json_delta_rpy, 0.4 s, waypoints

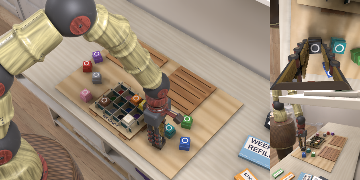R 328 -364 887, 0 0 -100, 93 -37 0, 29. Base. Camera -449 -526 2109, 61 18 -77, 20 -98 -7

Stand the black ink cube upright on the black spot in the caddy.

{"arm": {"position": {"x": 24.1, "y": 45.3, "z": 51.0}, "rotation": {"roll": 0.1, "pitch": 0.0, "yaw": 0.0}, "grip": 0.19}, "base": {"forward": 0.2, "left": 0.1, "turn_left": 0.1}}
